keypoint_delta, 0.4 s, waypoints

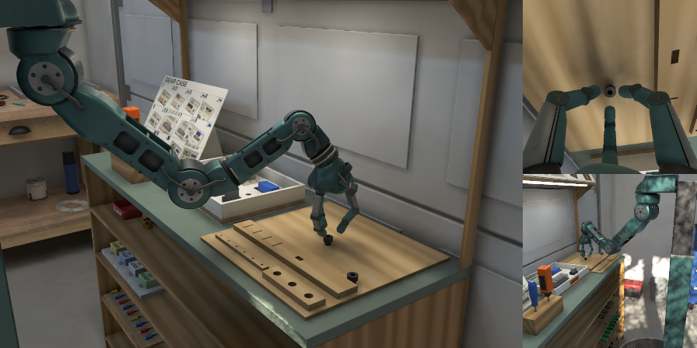R 149 494 1084, 0 100 0, -99 0 16, 34, tips 0 -25 152, 21 12 152, -22 13 153. Base. Camera 1389, 0 32 95, 100 1 0

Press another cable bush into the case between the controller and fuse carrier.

R500521501490499501511499498t500505500i496498500m505497499 B500500500
